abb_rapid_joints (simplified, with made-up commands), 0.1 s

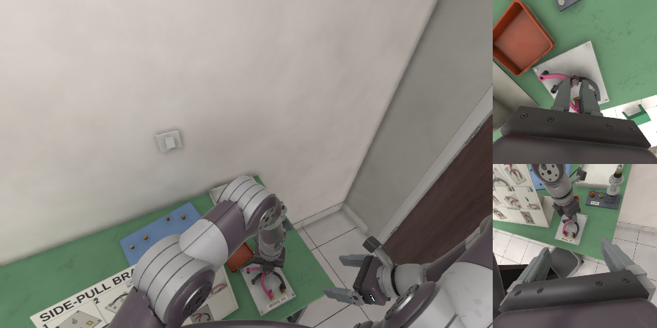R joints 53 6 35 133 64 43 14, 266 -234 256, 36 55 -75, 79 -61 -8, 94. L joints -40 54 22 88 1 17 -149, 365 -68 59, -1 1 -100, -14 -99 0, 20. Torso joints 813. Base. Camera 24 -1 892, 72 1 -70, 1 -100 0
T_ROB_R: MoveAbsJ [53.1,6.0,35.1,133.2,64.1,43.3,14.3], v10, fine, tool0;
T_ROB_R: g_MoveTo 94.0;
T_ROB_L: MoveAbsJ [-40.0,53.9,22.4,87.5,0.5,16.7,-148.6], v10, fine, tool0;
T_ROB_L: g_MoveTo 20.1;
Set_torso [812.6];
Set_base [0.0,0.0,0.0];

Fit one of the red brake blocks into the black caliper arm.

T_ROB_L: MoveAbsJ [-39.8,50.4,21.9,89.7,1.5,19.1,-148.7], v150, fine, tool0;
Set_base [-0.1,0.2,0.0];
